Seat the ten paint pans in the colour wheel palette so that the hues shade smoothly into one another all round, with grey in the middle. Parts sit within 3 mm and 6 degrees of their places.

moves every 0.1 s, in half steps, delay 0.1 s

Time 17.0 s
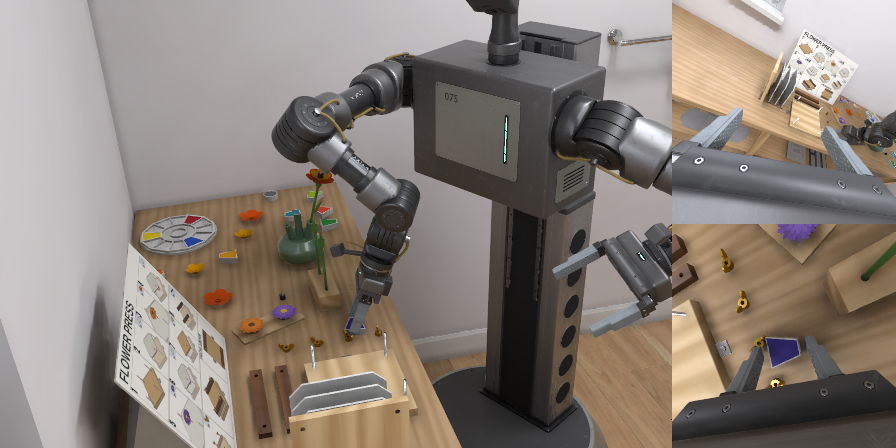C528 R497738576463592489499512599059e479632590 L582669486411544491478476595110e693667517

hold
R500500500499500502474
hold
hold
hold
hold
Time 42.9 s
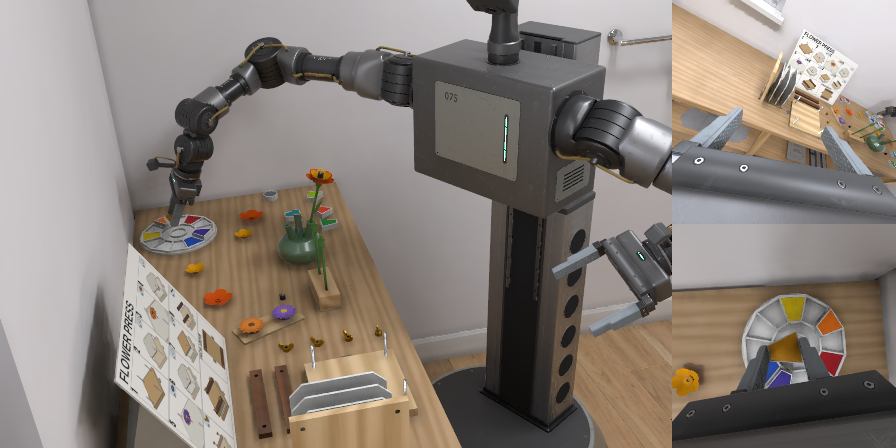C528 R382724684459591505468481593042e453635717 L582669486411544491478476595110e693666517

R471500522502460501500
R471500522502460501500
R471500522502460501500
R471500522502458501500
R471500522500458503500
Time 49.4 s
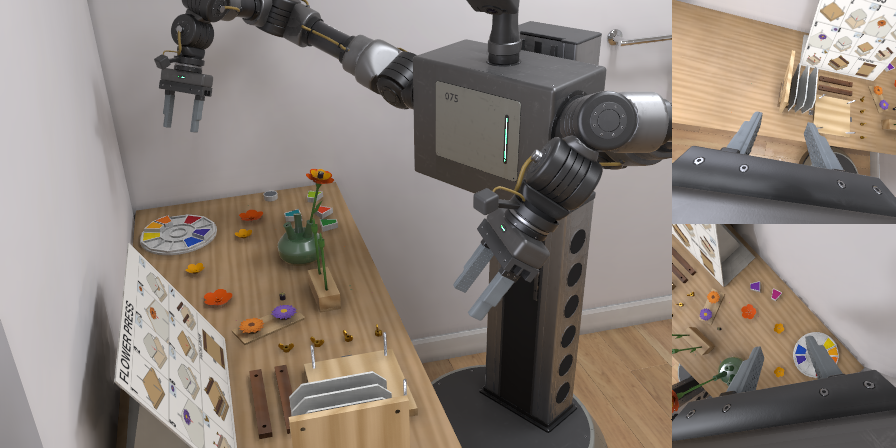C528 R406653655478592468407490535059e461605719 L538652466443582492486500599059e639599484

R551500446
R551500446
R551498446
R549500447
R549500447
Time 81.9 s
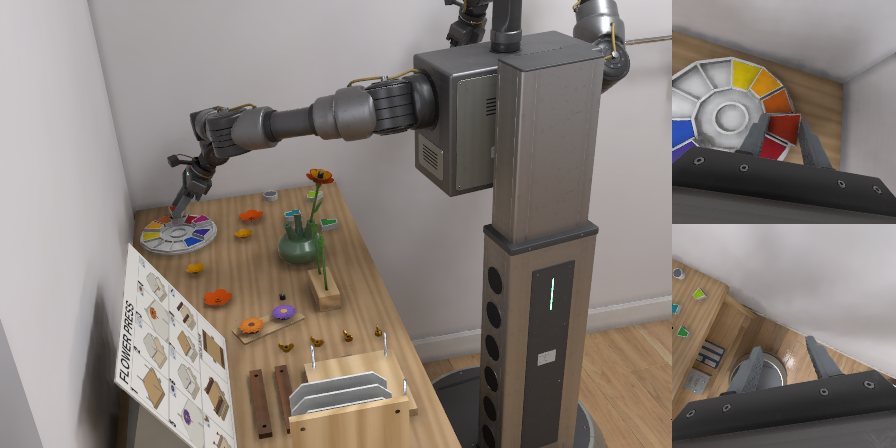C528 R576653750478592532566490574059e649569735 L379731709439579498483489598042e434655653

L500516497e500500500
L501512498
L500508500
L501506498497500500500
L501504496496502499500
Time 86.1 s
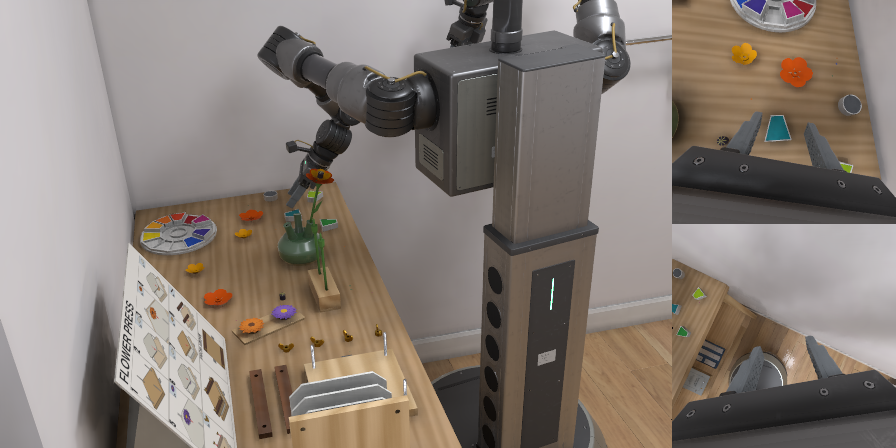C528 R576653750478592532566490574059e649569735 L460729708441580501502500600060e466625700

L503512500
hold
L500500500
hold
hold
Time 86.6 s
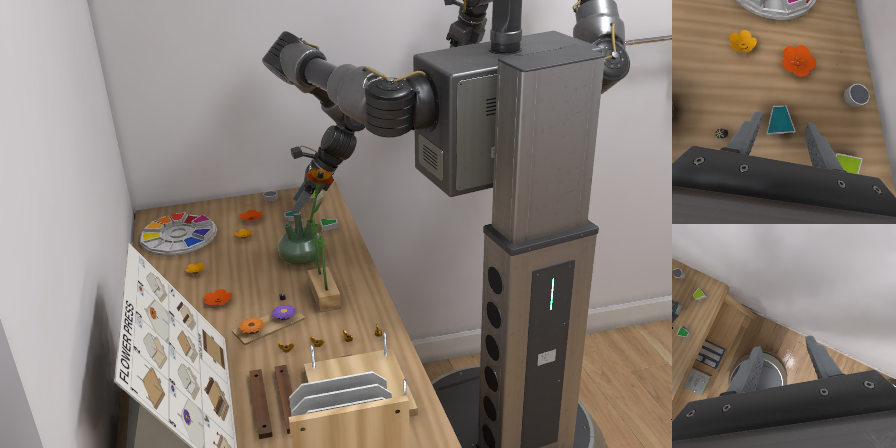C528 R576653750478592532566490574059e649569735 L462732708441581502503500600060e467628701

L503506500
L503514500
L503522500
L500526500
L500522500
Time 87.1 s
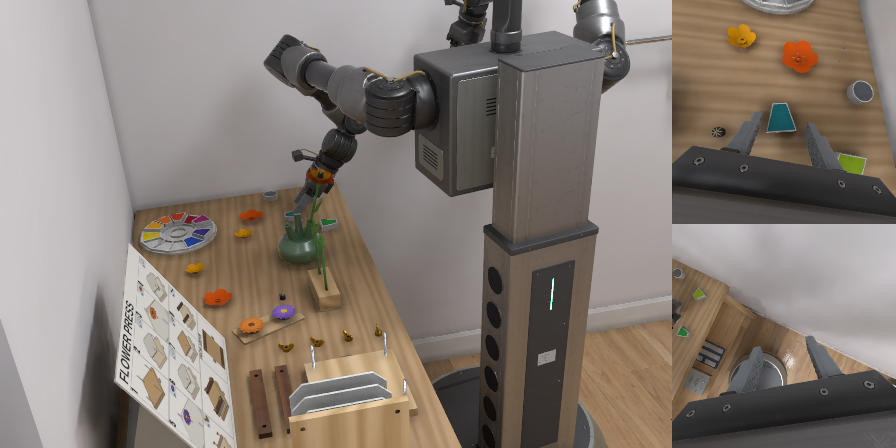C528 R576653750478592532566490574059e649569735 L462735708441581502503500600060e468630702

L500516500
hold
hold
L500500500
L500500500500500500473
hold
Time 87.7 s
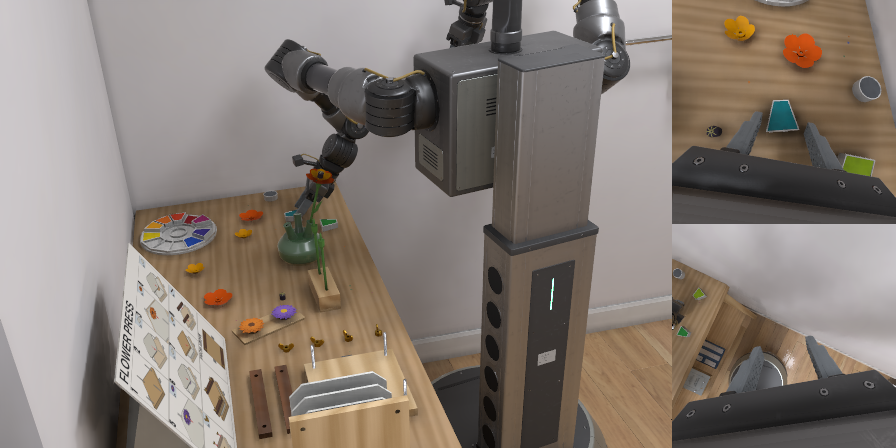C528 R576653750478592532566490574059e649569735 L462738708441581502503500600060e468633702

hold
hold
hold
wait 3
L498484499
L497464500500502500500
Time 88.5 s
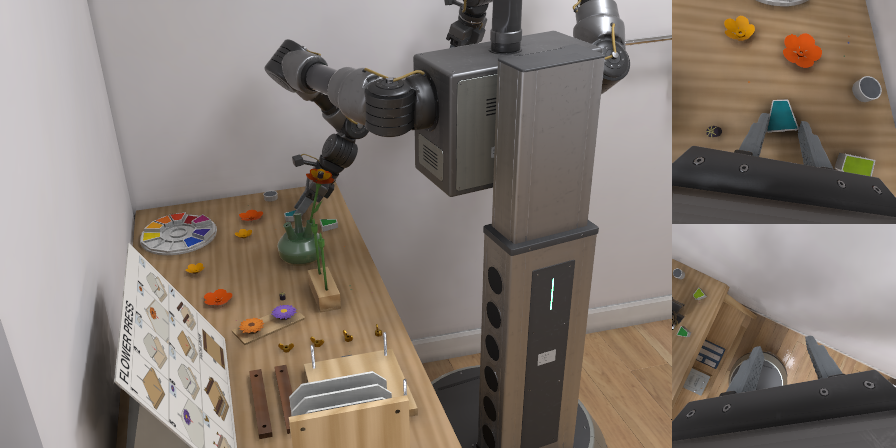C528 R576653750478592532566490574059e649569735 L462738708441581502503500600042e468633702

L492438504500512500500
L485420508500522500500
L467410517501530498500e457412448
L448410527500534497500
L428420533500536497500
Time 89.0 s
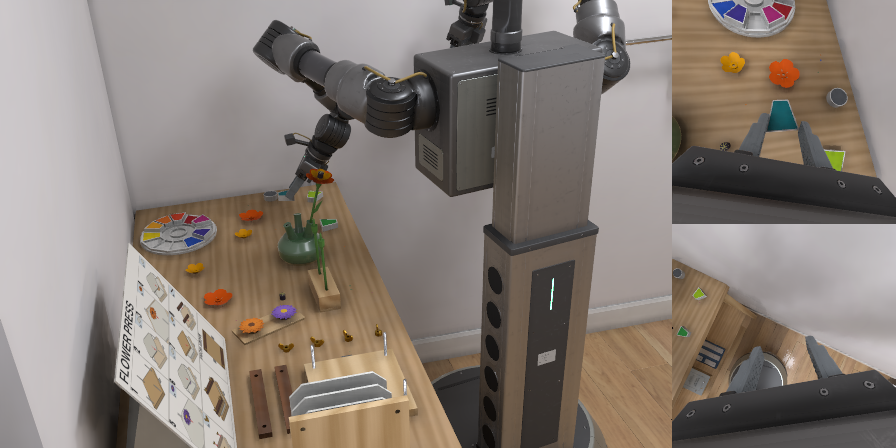C528 R576653750478592532566490574059e649569735 L457721710443581511518500598042e463620696

L415436533500538497500e402462371
L409462531501538498500e393514357
L406482525501538498500e396556350
L405498517501538498500e410578346
L403500510501538498500e432570351
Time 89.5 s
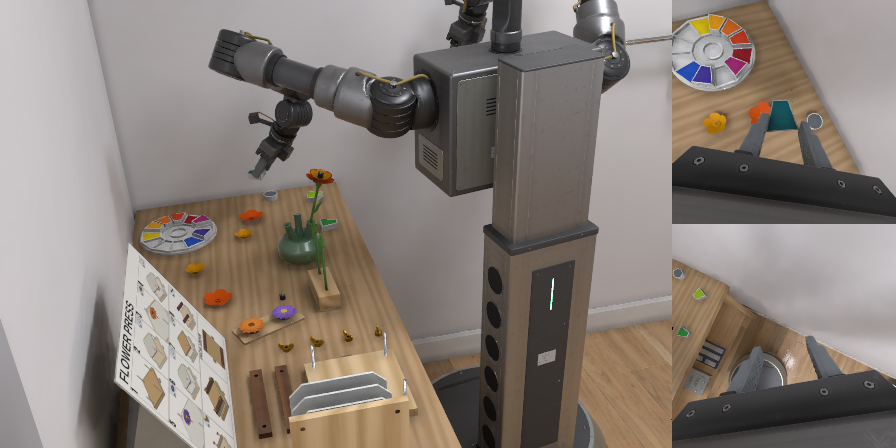C528 R576653750478592532566490574059e649569735 L437710718451583527548500588042e440615666

L403500500501538498500e451558359
L406498491500538497500e468550371
L409500478498540499500
L414500469501540498500
L420500456501538498500
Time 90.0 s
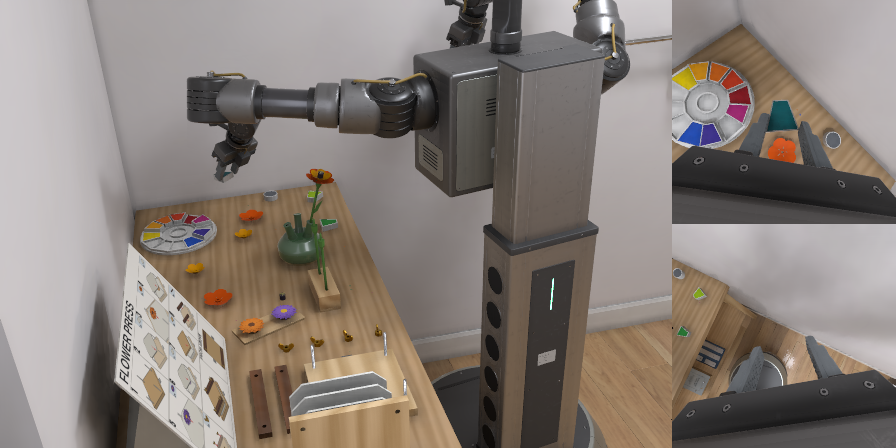C528 R576653750478592532566490574059e649569735 L416710717462584539571499571042e429629634

L426500445500538497500
L435500438498538499500
L441502430498538499500
L449504423498538499500
L456508416498538499500
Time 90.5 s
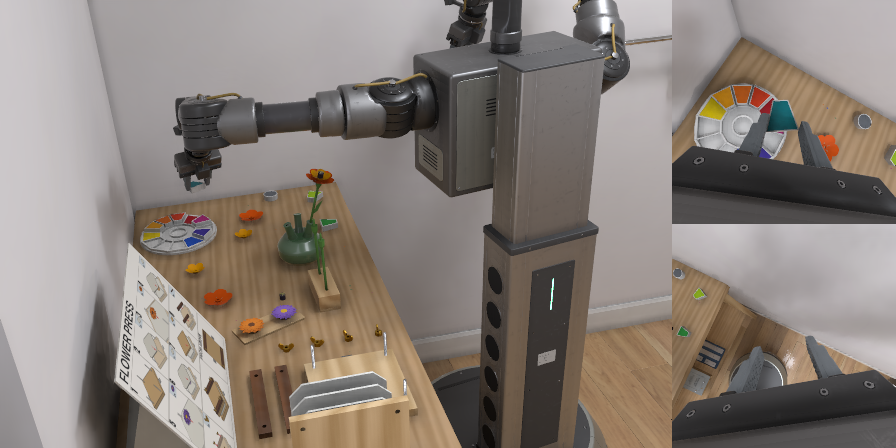C528 R576653750478592532566490574059e649569735 L397710702479585549591498542042e429634612

L462520411498538499500
L468536410497538500500
L474554410497538500500
L478568414497536500500
L487570429498534499500
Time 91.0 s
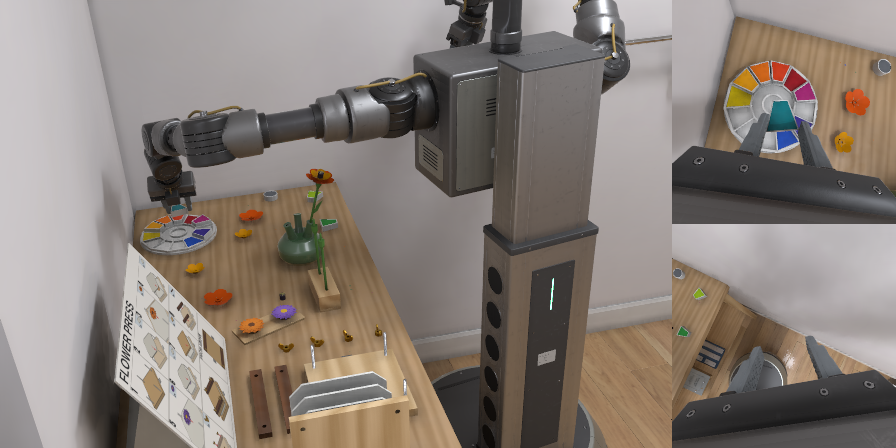C528 R576653750478592532566490574059e649569735 L389717682495585552599498514042e431638600

L493560450497532500500
L498542472497524500500
L499526489
L503514497500504500500
hold
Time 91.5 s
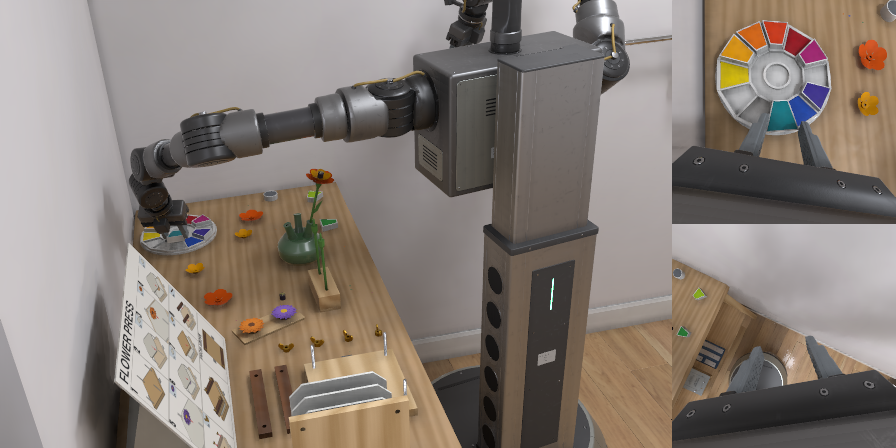C528 R576653750478592532566490574059e649569735 L387730671507586550600497491042e431640603

hold
hold
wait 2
L500504500497500500500
L498512499496500499500
L500516500496502499500
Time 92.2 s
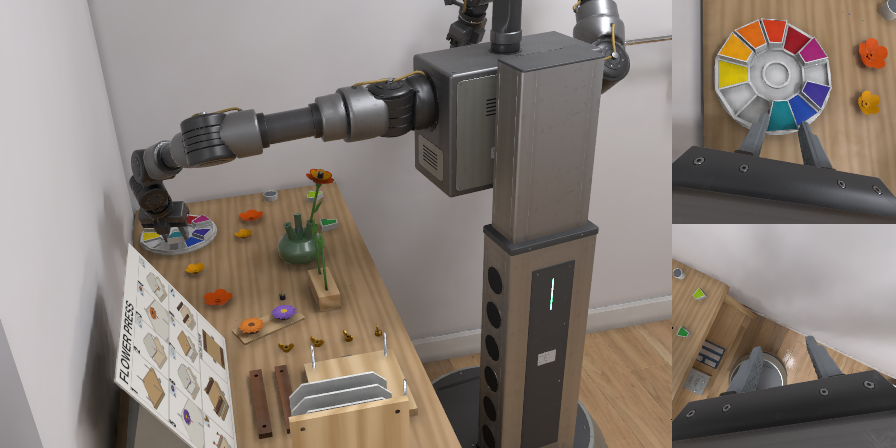C528 R576653750478592532566490574059e649569735 L388731671507586550600497491042e430640603

L499516502
L502512501
L500508500
L500504503
L499504504504498501500
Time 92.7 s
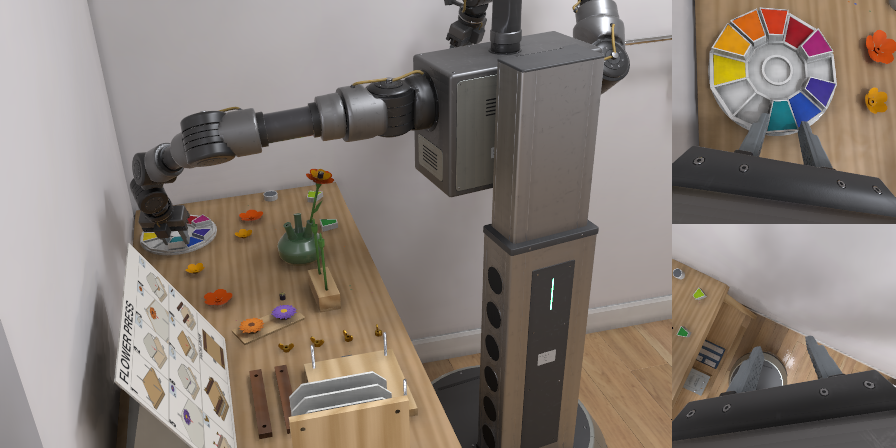C528 R576653750478592532566490574059e649569735 L387734671508587548599497490042e430640607

L499506504509498502500
L500506503514500502500
L498506499516500503500
L500506497513500503500
L500504497509500502500
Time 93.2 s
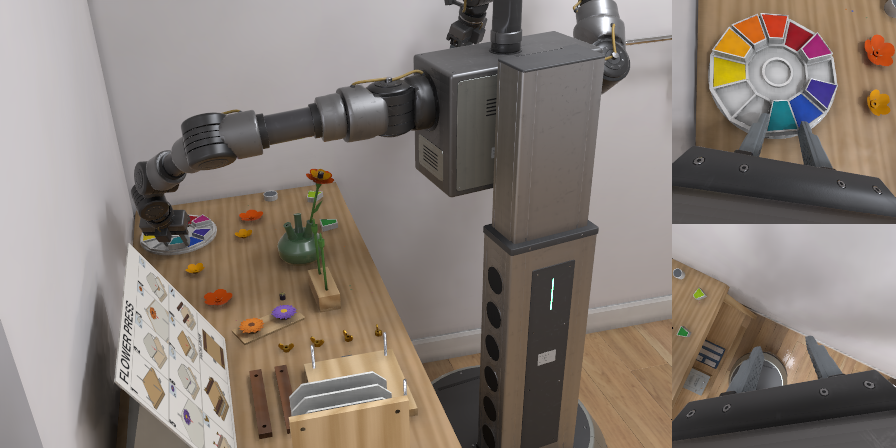C528 R576653750478592532566490574059e649569735 L387735672507583555600498490042e430641605

L500502500
hold
hold
L500502500500500500517
hold
hold
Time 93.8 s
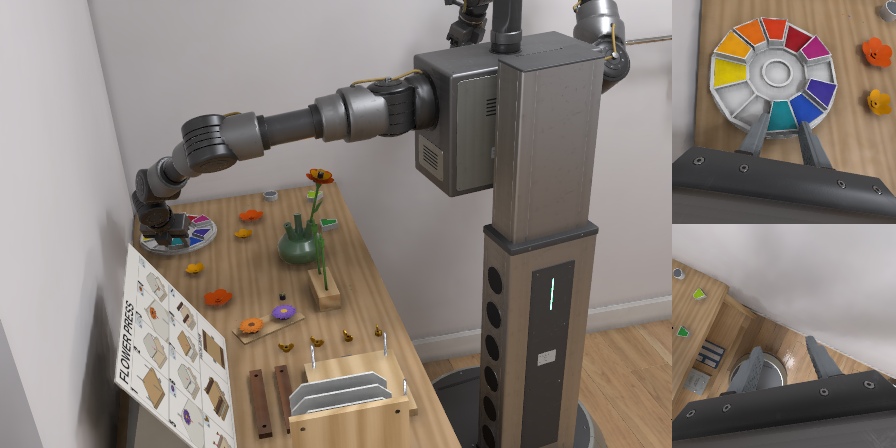C528 R576653750478592532566490574059e649569735 L387736671506581559600500490042e431642603

hold
hold
hold
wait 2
L500486500
L502468501
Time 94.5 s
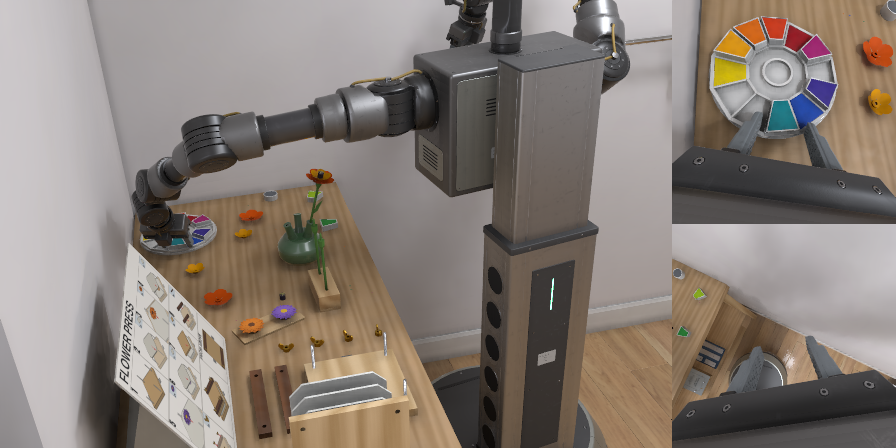C528 R576653750478592532566490574059e649569735 L387736671506581558600500490059e431642603

L509446508500504500500
L524434518500508500500
L547442537500510500500
L568460552500512500500
L582480564501514498500
